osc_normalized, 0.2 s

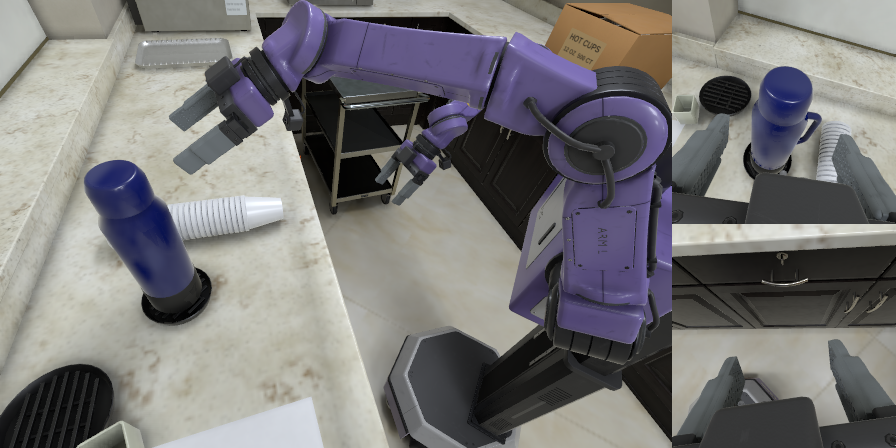R 469 -15 79, 34 46 -82, 81 -58 0, 77. L 658 388 371, 53 66 -53, 78 -63 1, 94. Camera 302 627 636, 29 -61 -74, -86 -50 7

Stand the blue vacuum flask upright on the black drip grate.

done
